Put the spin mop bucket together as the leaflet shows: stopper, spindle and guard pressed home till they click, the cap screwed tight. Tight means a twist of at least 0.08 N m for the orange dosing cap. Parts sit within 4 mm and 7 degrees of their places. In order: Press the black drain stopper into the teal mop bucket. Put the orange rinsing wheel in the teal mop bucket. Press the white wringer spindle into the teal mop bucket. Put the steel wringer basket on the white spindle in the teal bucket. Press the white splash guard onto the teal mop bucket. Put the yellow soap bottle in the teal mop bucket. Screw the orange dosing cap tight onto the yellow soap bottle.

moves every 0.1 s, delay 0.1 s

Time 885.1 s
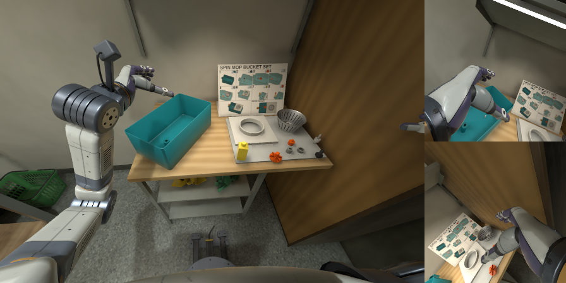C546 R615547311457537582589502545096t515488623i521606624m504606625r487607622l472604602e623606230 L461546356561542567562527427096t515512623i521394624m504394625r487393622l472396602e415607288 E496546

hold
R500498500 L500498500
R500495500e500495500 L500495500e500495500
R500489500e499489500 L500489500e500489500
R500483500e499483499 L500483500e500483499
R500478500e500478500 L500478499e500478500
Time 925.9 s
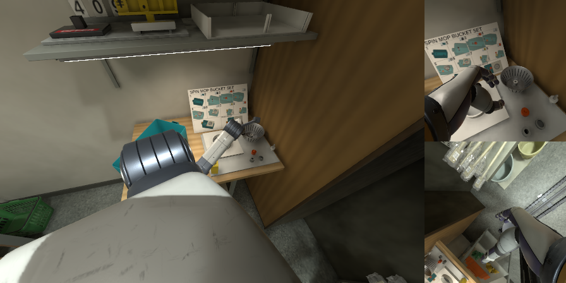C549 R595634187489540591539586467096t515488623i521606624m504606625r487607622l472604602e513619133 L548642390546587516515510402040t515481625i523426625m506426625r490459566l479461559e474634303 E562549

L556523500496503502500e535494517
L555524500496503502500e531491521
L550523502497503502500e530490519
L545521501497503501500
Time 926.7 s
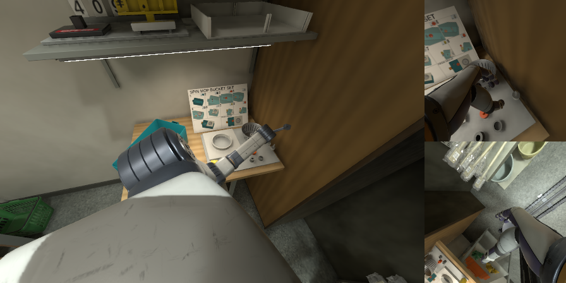C549 R595634187489540591539586467096t515488623i521606624m504606625r487607622l472604602e513619133 L586659390542590504507501400040t515481625i523426625m506426625r490459566l479461559e501628313 E562549

L509504502500501500500e501494511
hold
hold
hold
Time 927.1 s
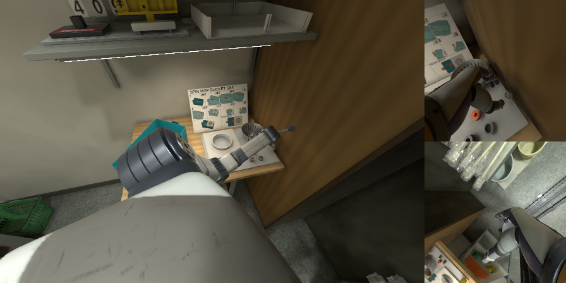C549 R595634187489540591539586467096t515488623i521606624m504606625r487607622l472604602e513619133 L591661389542591502505500400040t515481625i523426625m506426625r490459566l479461559e503626317 E562549

L505506500
L511514500
L517521500
L518524500
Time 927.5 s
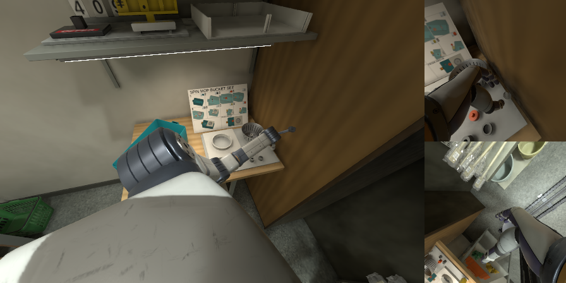C549 R595634187489540591539586467096t515488623i521606624m504606625r487607622l472604602e513619134 L592663390542591503505500400040t515481625i523426625m506426625r490459566l479461559e504625317 E562549

L514524500e512493506
L507523500e504494509
L501518502e501496508
L500514501e502498503
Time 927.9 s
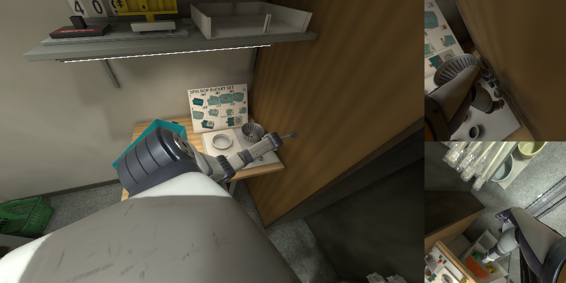C549 R595635187489540591539586467096t515488623i521606624m504606625r487607622l472604602e513619134 L598673390542591502505500400040t515481625i523426625m506426625r490459566l479461559e509622319 E562549

L500508500
hold
hold
hold
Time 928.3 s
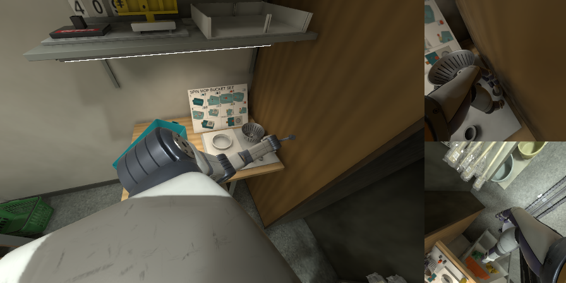C549 R595634187489540591539586467096t515488623i521606624m504606625r487607622l472604602e513619133 L598677390542591502505500400040t515481625i523426625m506426625r490459566l479461559e509622319 E562549

hold
Lt500494500i500505500m500504501
hold
Li500505500m500505500
Lt500495500i500505500m500506500
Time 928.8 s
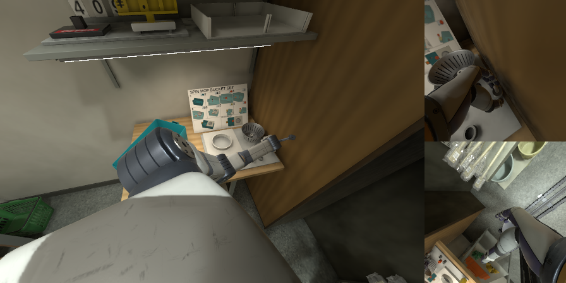C549 R595634187489540591539586467096t515488623i521606624m504606625r487607622l472604602e513619133 L598677390542591502505500400031t515476625i523430626m506429626r490459566l479461559e509622319 E562549

Lt500495500i500505500m500506500
Li500506500m500505500
Lt500495500i500506500m500506500
Lt500499499i500501499m500501499
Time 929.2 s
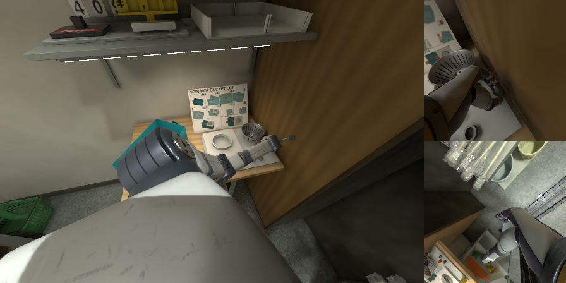C549 R595634187489540591539586467096t515488623i521606624m504606625r487607622l472604602e513619133 L598677390542591502505500400022t515472625i524436626m506435626r490459566l479461559e509622319 E562549

Lt500491497i499503498m500504498r500500499l500500499
Lt501483495i499506498m500506497r500500497l501500497
Lt502479493i499509497m500509496
Lt502481494r500500497l501499497
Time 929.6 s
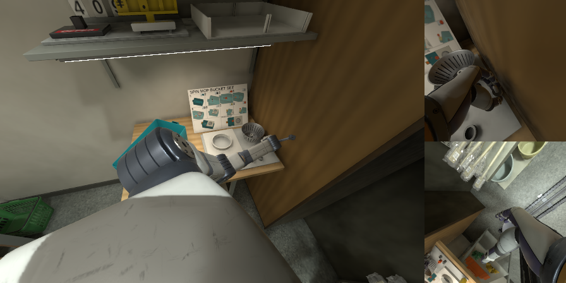C549 R595634187489540591539586467096t515488623i521606624m504606625r487607622l472604602e513619133 L598677390542591502505500400020t515471624i523436625m506436625r490459564l479461558e509622319 E562549

L499493500t502481494i499510497m500510496r500500497l501499497
L498482500
L489473499r500500497l500500498
L476468496500501500500
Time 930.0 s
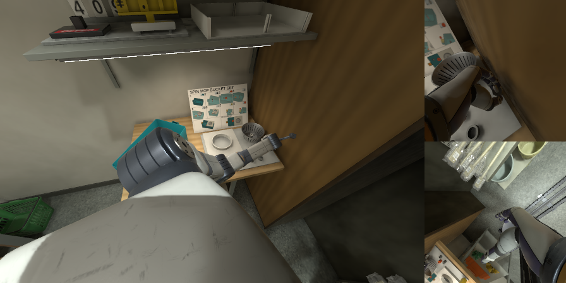C549 R595635187489540591539586467096t515488623i521606624m504606625r487607622l472604602e513619133 L598672390542591503505500400019t515470624i524437625m506436625r490459560l479460554e508622319 E562549

L460472493500502501500r500499497l500500498
L449477491500503501500
L443483491499503501500e441511498
L441484490500504500500r499499498l500499499e438507499
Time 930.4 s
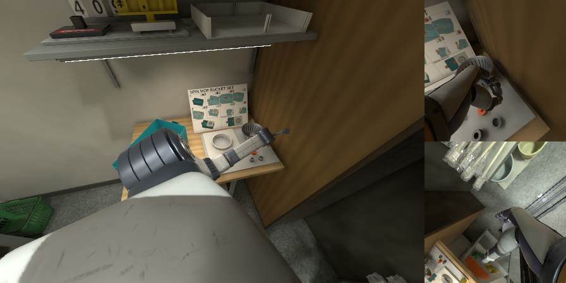C549 R595634187489540591539586467096t515488623i521606624m504606625r487607622l472604602e513619133 L582662387541591502503501400018t515470624i524437625m507436625r490459557l479460552e494627318 E562549

L441484490500504500500e438502497
L440485490500504501500e439498495
L440484491500503501500e441494495
L440484491500503501500r500499500l500499499
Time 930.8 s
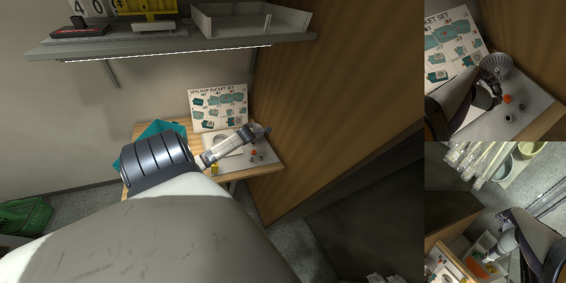C549 R595634187489540591539586467096t515488623i521606624m504606625r487607622l472604602e513619133 L559656383541591500498501400018t515470624i524437625m507436625r490458556l478459551e470629317 E562549

L439484492500503500500
L440484494500504500500
L440484495
L440483496500503501500
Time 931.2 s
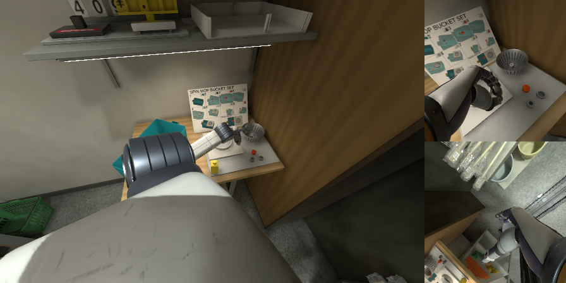C549 R595634187489540591539586467096t515488623i521606624m504606625r487607622l472604602e513619133 L536649380541591499494502400018t515470624i524437625m507436625r490457556l478458551e448624313 E562549

L440483497500503501500
L440483498500504501500e449467483
L441484499500503501500e452466481
L440483500500503501500
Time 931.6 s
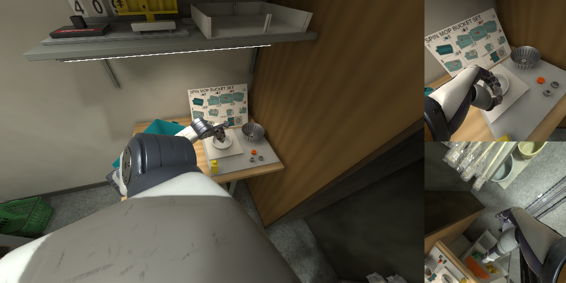C549 R595634187489540591539586467096t515488623i521606624m504606625r487607622l472604602e513619133 L512643379540592497490502401018t515470624i524437625m507436625r490457556l478458551e427614307 E562549

L440483499500503500500
L440484498500503500500e470472468
L440486496500503501500e484488460
L440488495500503501500e496502457
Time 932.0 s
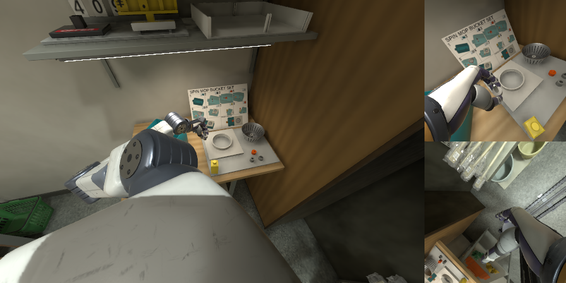C549 R595634187489540591539586467096t515488623i521606624m504606625r487607622l472604602e513619133 L489636379539592496486502401018t515470624i524437625m507436625r490457556l478458551e411601297 E562549

L440490492500503501500e504510457
L439492490500503501500t503481494i498510497e510515460
L440494487500503501500e515518466
L440496485500504500500e512512471
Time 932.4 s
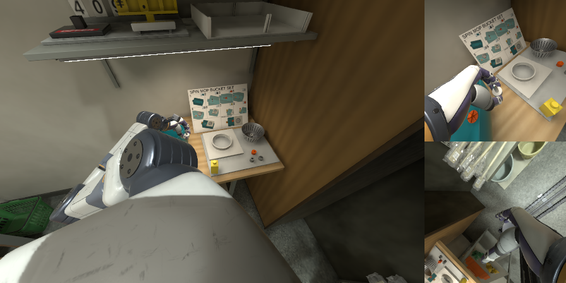C549 R595634187489540591539586467096t515488623i521606624m504606625r487607622l472604602e513619133 L465632375538592495482502402018t516470624i524437625m507437625r490457556l478458551e411603280 E562549

L442497483500504500500e503499475
L442498482500504501500e495489477
L441499480500503501500e498493481
L441500479500503501500e502499486
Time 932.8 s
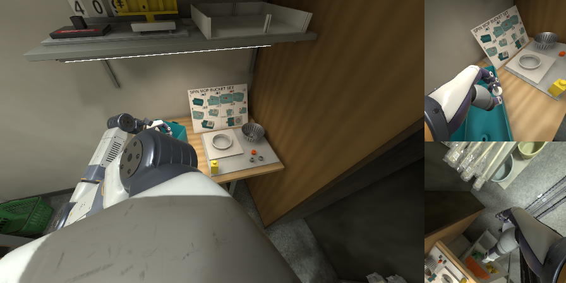C549 R595635187489540591539586467096t515488623i521606624m504606625r487607622l472604602e513619133 L445631370537593494478503403018t516470624i524437625m507437625r490457556l478458551e414605270 E562549

L444500480500503501500e506505492
L449500482500504501500e504505498
L456504485
L463509487500502501500
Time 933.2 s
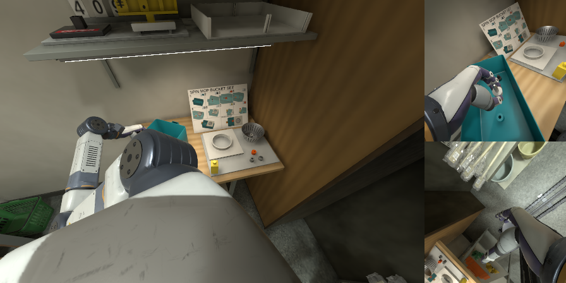C549 R595634187489540591539586467096t515488623i521606624m504606625r487607622l472604602e513619133 L420631361536593493473503404018t516470624i524437625m507437625r490457556l478458551e415605266 E562549

L474513491500502501500
L486516494
L495514498
hold
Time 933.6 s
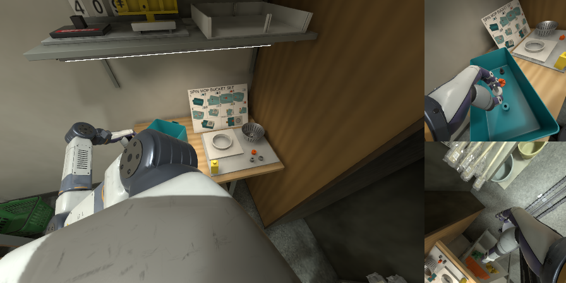C549 R595634187489540591539586467096t515488623i521606624m504606625r487607622l472604602e513619133 L411636358536593492471503404018t516470624i524437625m507437625r490457556l478458551e415605265 E562549

hold
hold
L500509500500500499500
L500520501500500497500
L500532501
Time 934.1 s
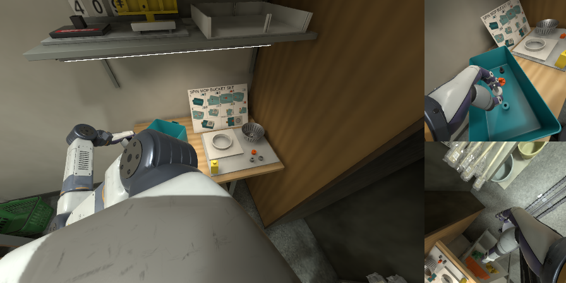C549 R595634187489540591539586467096t515488623i521606624m504606625r487607622l472604602e513619133 L411638358536593492471503404018t516470624i524437625m507437625r490457556l478458551e415605265 E562549

L500537501
L500541500
L500540500
L500535500
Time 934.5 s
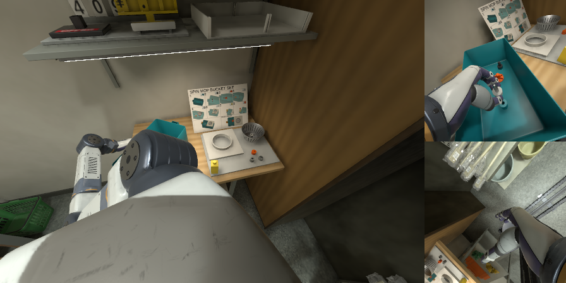C549 R595634187489540591539586467096t515488623i521606624m504606625r487607622l472604602e513619133 L411652358538592492471504404018t516470624i524437625m507437625r490457556l478458551e419610267 E562549

L500529500
L500523500
L500516500
L500509500
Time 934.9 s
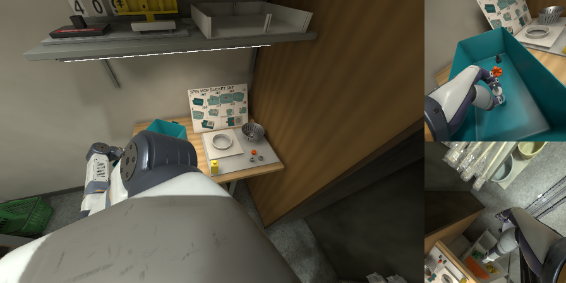C549 R595634187489540591539586467096t515488623i521606624m504606625r487607622l472604602e513619133 L411664358538592492471504404018t516470624i524437625m507437625r490457556l478458551e422613269 E562549

hold
hold
hold
L500501499
L500503499
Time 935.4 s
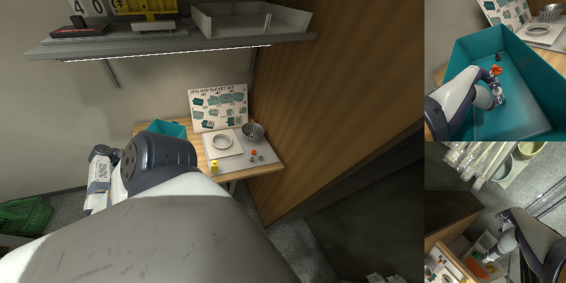C549 R595634187489540591539586467096t515488623i521606624m504606625r487607622l472604602e513619133 L411666358538592492471504404018t516470624i524437625m507437625r490457556l478458551e422614270 E562549

L500505499
L500506500
L499506500
L500506500
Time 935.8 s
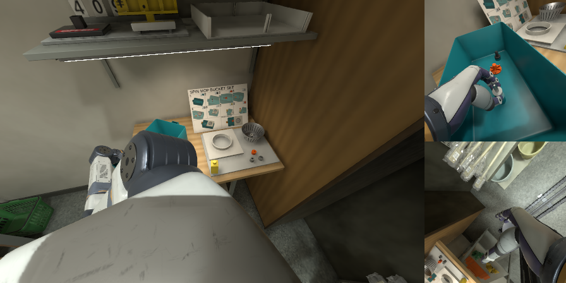C549 R595634187489540591539586467096t515488623i521606624m504606625r487607622l472604602e513619133 L411668358538592492471504404018t516470624i524437625m507437625r490457556l478458551e423614270 E562549

L500505500
L500506500
L500506500
L500506500t501481494m499509497
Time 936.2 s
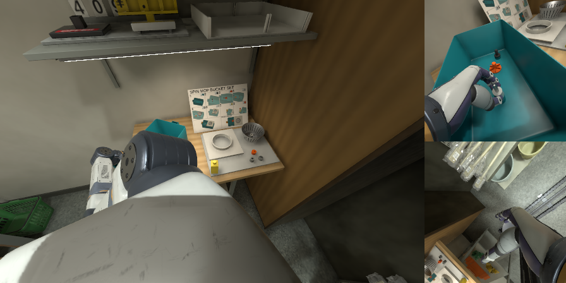C549 R595634187489540591539586467096t515488623i521606624m504606625r487607622l472604602e513619133 L411670358538592492471504404018t516470624i524437625m507437625r490457556l478458551e423615270 E562549

L500505500
L500506500
L500506500
L500506500
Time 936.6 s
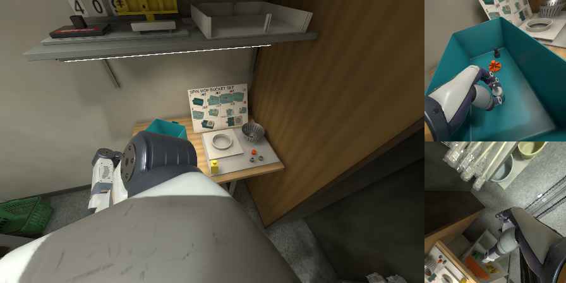C549 R595634187489540591539586467096t515488623i521606624m504606625r487607622l472604602e513619133 L411673358538592492471504404018t516470624i524437625m506437625r490457556l478458551e424615271 E562549

L500500500
hold
hold
hold
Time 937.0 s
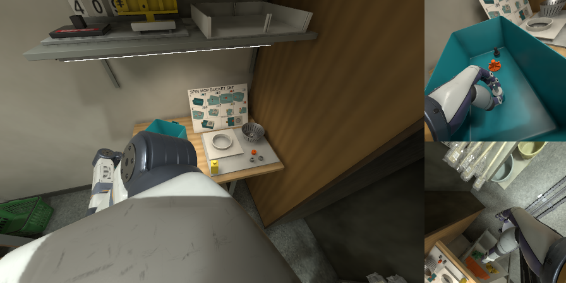C549 R595634187489540591539586467096t515488623i521606624m504606625r487607622l472604602e513619133 L411673358538592492471504404019t516470624i524437625m506437626r490457556l478458551e424615271 E562549

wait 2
L500498499
L500497499
L500496499
L500496500
hold
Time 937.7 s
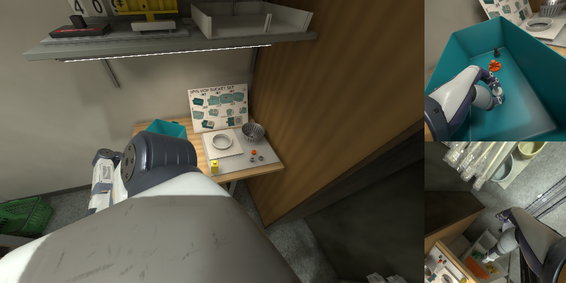C549 R595634187489540591539586467096t515488623i521606624m504606625r487607622l472604602e513619133 L411673357538592492471504404019t516470624i524436625m506437626r490457556l478458551e424615271 E562549

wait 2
Lt500490498i499505499m500505498
Lt500499500i500501500m500501500
Lt500502500i500498500m500498500
L500496500t500504500i500496500m500496500
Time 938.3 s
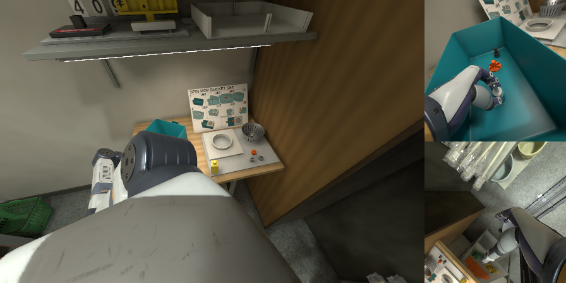C549 R595634187489540591539586467096t515488623i521606624m504606625r487607622l472604602e513619133 L411672358538592492471504404021t515472625i524436626m506436626r490457556l478458551e424615271 E562549

L500487499t500507499i500492499m500490499r500501502l500501501
L500476499t500507500i500493500m500492500r500502504l501502505
L499463499t500504500m500495500r500501503l500501504
L500453500500500499500r500501506l501502504
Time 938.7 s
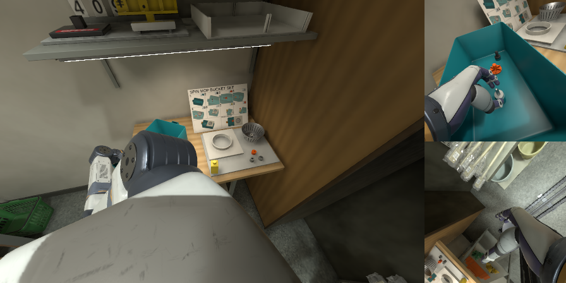C549 R595634187489540591539586467096t515488623i521606624m504606625r487607622l472604602e513619133 L411666358538592492471504404036t515479624i524428625m506427626r490459559l478460553e423614269 E562549

L503446502m501500500l501501504
L509444504501500500500r500501505l501501504
L517451508505501502500r500500502
L526462511509503504500r500500502
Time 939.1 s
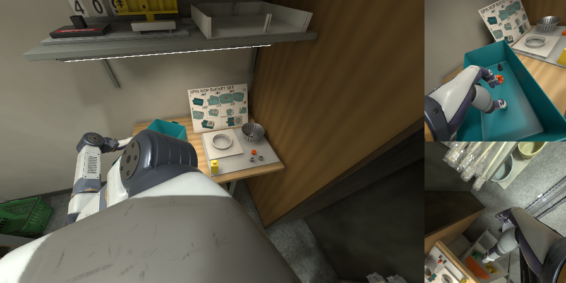C549 R595634187489540591539586467096t515488623i521606624m504606625r487607622l472604602e513619133 L413645359537592493471505404037t515479624i524427625m507427626r490460565l479461558e418609266 E562549

L535476515513505506500l500500501
L540487517516505508500
L545495519518506509500
L547498520518506509500
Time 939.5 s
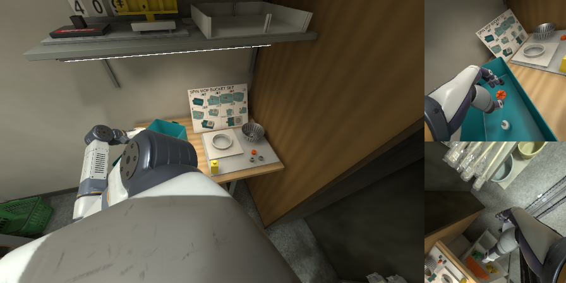C549 R595634187489540591539586467096t515488623i521606624m504606625r487607622l472604602e513619133 L426636365529595508464519409037t515479624i524427625m507427626r490460566l479461559e421611264 E562549

L549500520518506509500e528523501
L549500520518506509500e530523502
L549501520518506509500
L549501520518506509500
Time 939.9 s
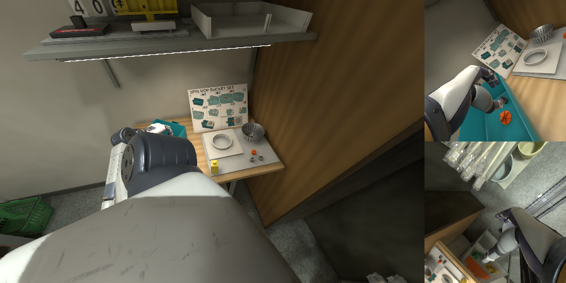C549 R595634187489540591539586467096t515488623i521606624m504606625r487607622l472604602e513619133 L443636373519594527455533417037t515479624i524427625m507427626r490459566l479461560e431619263 E562549

L550501519518505509500e522514501
L550501519517506509500e515509502
L552501519512506507500
L555500520506506505500
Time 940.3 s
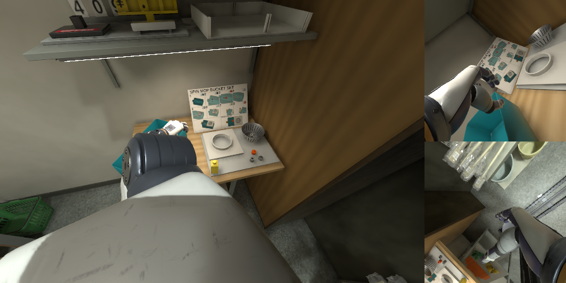C549 R595634187489540591539586467096t515488623i521606624m504606625r487607622l472604602e513619133 L464636382510586549443545432037t515479624i524427625m507427626r490459566l479461560e440625264 E562549

L558500520502506503500
L558500520501506503500e527516532
L559501519500506504500e531515533
L558501518500505504500e523510534
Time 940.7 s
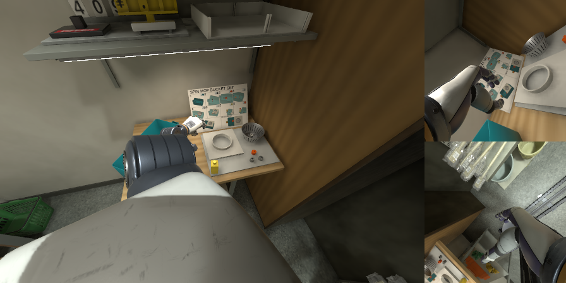C549 R595634187489540591539586467096t515488623i521606624m504606625r487607622l472604602e513619133 L487636390510585552435545439037t515479624i524427625m507427626r490459566l479461560e448631274 E562549

L558502518500506504500e506502537
L557504519501506503500e495496541
L557507520500506505500e501496544
L556510520498506507500
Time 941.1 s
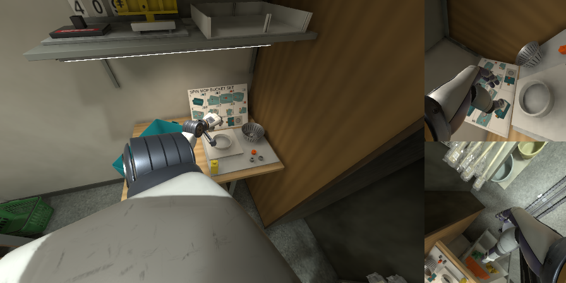C549 R595634187489540591539586467096t515488623i521606624m504606625r487607622l472604602e513619133 L510638397509585551428541444037t515479624i524427625m507427626r490459566l479461560e453632289 E562549

L557513520497506509500
L557514520496507509500
L556516521496507510500
L554517522495506510500
